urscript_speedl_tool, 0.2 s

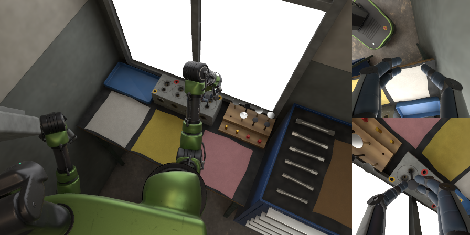R 68 1048 609, -5 100 1, -95 -4 -32, 16, tips 0 -16 145, 12 16 146, -12 19 147. L -561 1084 463, 0 100 0, -69 0 72, 40, tips 0 29 146, 12 -28 147, -12 -28 147. Base. Camera 1247, -6 90 44, 100 7 0

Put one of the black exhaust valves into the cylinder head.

speedl(in_tool([-0.001, 0.000, 0.015, 0.00, 0.00, 0.00]), a=5) # right
rq_move(253) # right
set_thumb([0.000, 0.000, 0.000]) # right
set_index([0.000, 0.000, 0.000]) # right
set_middle([0.000, 0.000, 0.000]) # right
speedl(in_tool([0.000, 0.000, 0.000, 0.00, 0.00, 0.00]), a=5) # left
rq_move(174) # left
set_thumb([0.000, 0.000, 0.000]) # left
set_index([0.000, 0.000, 0.000]) # left
set_middle([0.000, 0.000, 0.000]) # left
set_base([0.000, 0.000, 0.00])
